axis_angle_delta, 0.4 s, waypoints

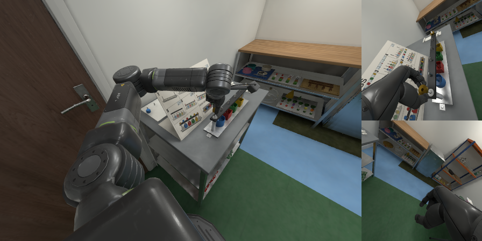R 474 -370 323, 0 0 -100, 100 0 0, 12, tips 14 28 125, 15 66 126, 6 43 74, -10 41 66, -22 39 60. L 475 304 160, 2 2 -100, -81 -59 -2, 20, tips 16 -29 124, 24 -63 125, 6 -65 125, -10 -43 56, -22 -42 51. Base. Head 50 41. Camera 96 64 520, 42 58 -70, 76 -64 -8

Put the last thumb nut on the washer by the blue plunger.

right position: 0.0 0.0 0.0; thumb: 0.0 0.0 0.0; index: 0.0 0.0 0.0; middle: 0.0 0.0 0.0; little: 0.1 0.0 -0.1
left position: 0.2 0.0 -0.8; rotation: -0.96 0.28 0.00 1.1; gripper: 0.5; thumb: 0.0 -2.0 -0.7; index: -0.1 0.9 -0.3; middle: 0.0 1.2 -0.5; ring: 0.0 0.0 0.0; little: 0.0 0.0 0.0
base: 0.0 0.0 0.0
head: -0.1 0.0
